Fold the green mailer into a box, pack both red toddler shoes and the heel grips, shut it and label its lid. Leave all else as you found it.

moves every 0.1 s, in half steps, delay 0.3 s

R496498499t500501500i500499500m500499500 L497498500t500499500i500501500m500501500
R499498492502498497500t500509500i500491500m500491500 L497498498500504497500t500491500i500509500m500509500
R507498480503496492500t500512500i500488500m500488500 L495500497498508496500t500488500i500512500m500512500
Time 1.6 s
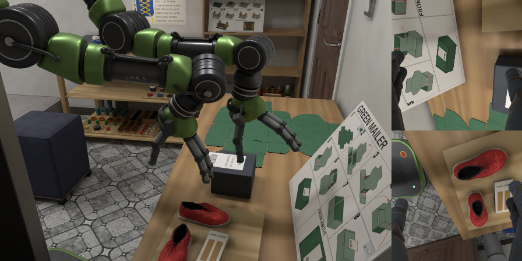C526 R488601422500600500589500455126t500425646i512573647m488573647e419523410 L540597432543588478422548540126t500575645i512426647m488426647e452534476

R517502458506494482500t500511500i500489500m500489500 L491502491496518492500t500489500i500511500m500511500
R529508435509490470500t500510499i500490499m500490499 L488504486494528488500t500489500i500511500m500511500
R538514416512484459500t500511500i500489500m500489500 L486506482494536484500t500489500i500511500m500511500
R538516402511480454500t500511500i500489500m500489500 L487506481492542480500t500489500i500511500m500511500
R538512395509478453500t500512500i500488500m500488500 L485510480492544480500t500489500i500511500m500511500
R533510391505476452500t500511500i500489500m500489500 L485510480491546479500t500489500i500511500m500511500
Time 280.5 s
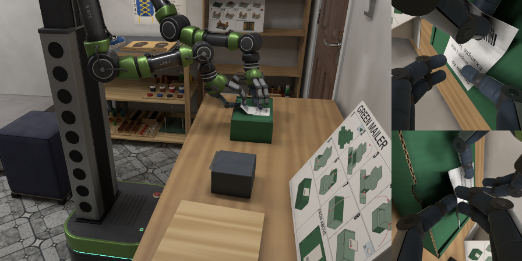C526 R539612547582556484555417489000t500493645i512505647m488507645e418574544 L556613547519564426488576563019t500515643i512479647m488479646e475557623

Rt500506498i500492496 Lt500525505
Lt500527505
Rm500495498 Lt500528505
Ri500491496 Lt500529505
Rt500505498i500493497m500496499 Lt500530505
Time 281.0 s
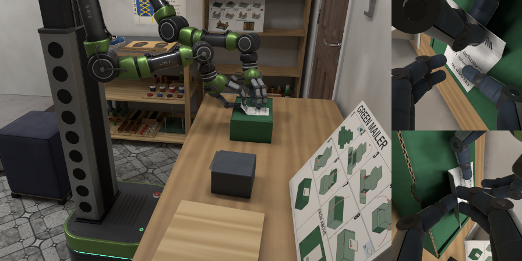C526 R539612547582556484555417489000t500492645i512505647m488507645e418574544 L556612547519564426488577563020t500516644i512479647m488479646e474558623

R500498500t500502499i500498499m500499499 Lt500531504
R500496500t500499500i500501500m500501500 Lt500532504
Rt500498500i500502500m500502500 Lt500533504
R500494500t500496500i500503500m500504500 Lt500533504
Rt500496500i500505500m500505500 L489522506t500534503
R500494500t500491500i500510500m500508501 Lt500535503
Rt500491500 Lt500535503
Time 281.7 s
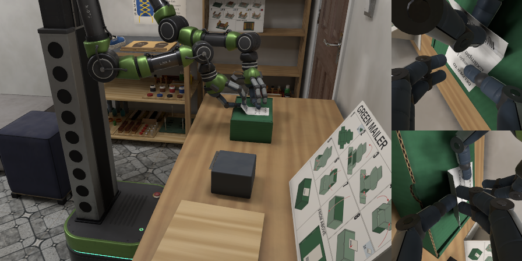C526 R539611547582556484555417489000t500491645i512507647m488508645e418574544 L556612547519564426488577563022t500518645i512479647m488479646e474557623

Rt500491500m500505501 L490524508501500504500t500535502
Rt500494500 L490524508
L490522508t500535502
R498500501499500504500
R494498502501500508500
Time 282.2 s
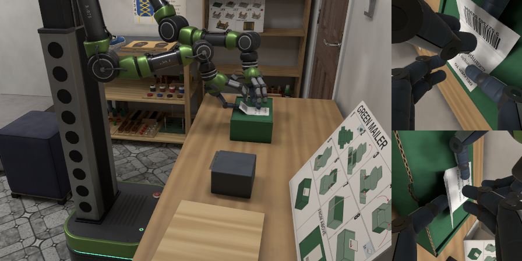C526 R539611547582556484555417489020t500479645i512517647m488516646e418574544 L556611546519564425488577563025t500521645i512479647m488479646e474557623

R490496503503500516500t500501500
R486492502505500522500t500502500 L489524510
R480488504505500528500t500504500 L489522510
R477484506507500534500t500505499 Lt500532502
R474482504505500536500t500504499 L492522509
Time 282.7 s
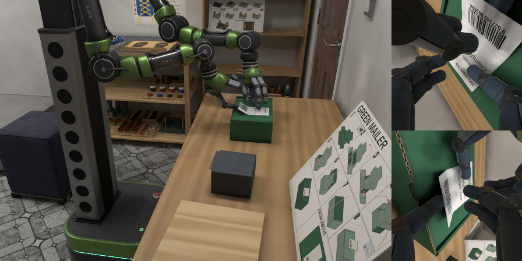C526 R539611547579559485558419489023t500477646i512517647m488517646e420573544 L556611546518564425488577563027t500523645i512479647m488479646e474558623

R470478504506500538500t500503499 L494520508t500531502
R465472503505498528500
R460464499506496517500 L500518506t500530502
R456460481503488503500 L499518504
R462458454500480494500t500499500 L497518503t500528502
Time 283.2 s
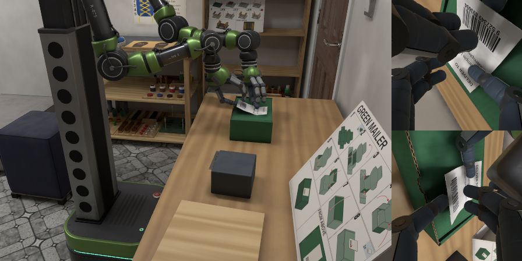C526 R536608548566574487573433486017t500483646i512517647m488517646e428572544 L554611547517565426487576564028t500524646i512479647m488479646e474558623

R471462419497470490500 Lt500527502
R479466391495464491500t500499500 Lt500525502
R484470368496464493500
R487476357496468493500 Lt500524502
R491480351496474495500 Lt500523502
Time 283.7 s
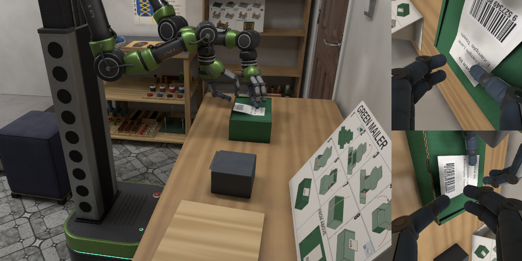C526 R529601541566575495575434493017t500483645i512517647m488517646e423573542 L555610547518564426488576563030t500526646i512479647m488479646e474558623

R494484355497478497500 Lt500522502
R497486375497484499500 Lt500521502
R497490402497488499500
R497494438 Lt500520502
Lt500520503
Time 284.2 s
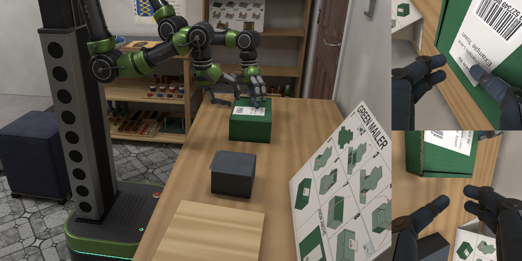C526 R527597515569572508572431509018t500482645i512517647m488517646e425573537 L555610547518564426488576563030t500526646i512479647m488479646e474558623

Lt500519503
R501500497500500500500 Lt500518503
hold
hold
R500500500 L498516501t500518502
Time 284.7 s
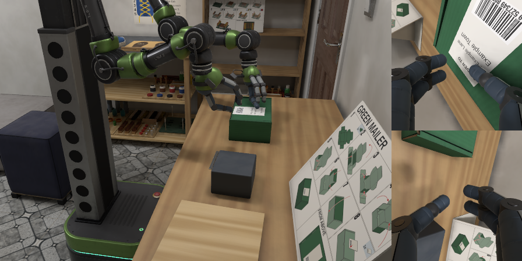C526 R526596505569572510571431513018t500482645i512517647m488517646e427572535 L555611547518565426488576564028t500525646i512479647m488479646e474558623

L503514495
L509510489t500517502
L515510482499502503500
L520510479
L520510479t500515502
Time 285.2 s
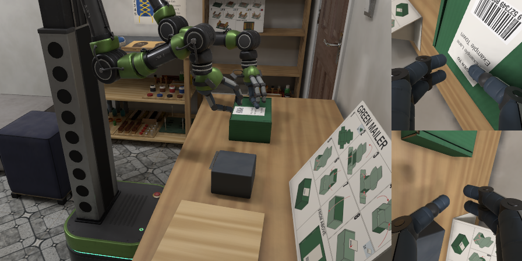C526 R526596504569572510571431513018t500482645i512517647m488517646e427572535 L555611547518565426487576564029t500525646i512479647m488479646e474557623

L518510479499500503500t500514502
L512510486t500513502
Lt500512502
L501510496t500511502
Lt500510502
